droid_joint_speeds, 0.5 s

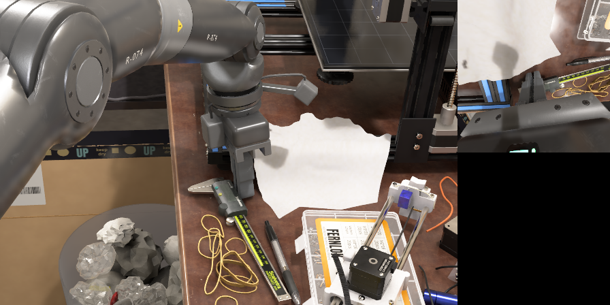R joints -63 68 -4 46 -5 66 51, 450 674 16, 12 -8 -99, 22 -97 10, 4. Camera 318 -138 636, 11 82 -57, 99 -11 4

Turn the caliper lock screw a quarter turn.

[-0.04, 0.57, -0.10, -1.13, -0.12, 0.87, -0.03, 1.00]
